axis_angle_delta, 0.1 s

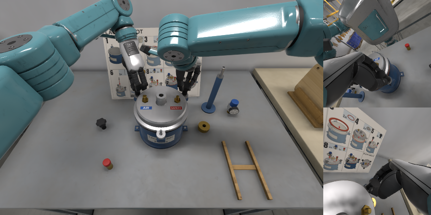R 558 -81 946, 1 1 -100, 76 -65 0, 27, tips 15 26 124, 21 67 125, 4 68 125. L 556 83 946, -1 -2 -100, 87 49 -2, 25, tips 22 -25 124, 20 -66 125, 3 -63 124. Base. Head 0 50. Camera 178 0 1278, 64 0 -77, 0 -100 0

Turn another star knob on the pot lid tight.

right position: 0.0 0.0 0.0; rotation: -0.49 0.71 0.50 0.2; gripper: 1.2; thumb: 0.3 3.6 -1.5; index: 0.0 -2.3 -0.8; middle: 0.0 -1.3 -0.5
left position: 0.0 0.0 0.0; rotation: 0.75 -0.05 0.65 0.4; gripper: 1.0; thumb: 0.0 -3.6 -1.5; index: 0.0 2.5 -1.0; middle: 0.2 0.8 -0.4
base: 0.0 0.0 0.0
